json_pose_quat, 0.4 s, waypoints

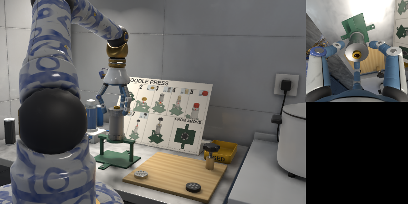R 573 175 970, 0 -1 -100, 62 -78 0, 69, tips 0 -42 147, 36 21 146, -37 21 147. Base. Camera -317 -340 1202, 90 38 -19, 40 -92 4
{"arm": {"position": [0.573, 0.175, 0.970], "rotation": [0.002, 0.944, 0.329, -0.001], "gripper": 0.069, "thumb": [0.000, -0.042, 0.147], "index": [0.036, 0.021, 0.146], "middle": [-0.037, 0.021, 0.147]}, "base": [0.000, 0.000, 0.000]}

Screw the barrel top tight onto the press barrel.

{"arm": {"rotation": [0.001, 0.687, 0.727, -0.001], "gripper": 0.068, "middle": [-0.037, 0.022, 0.147]}, "base": [0.000, 0.000, -0.001]}
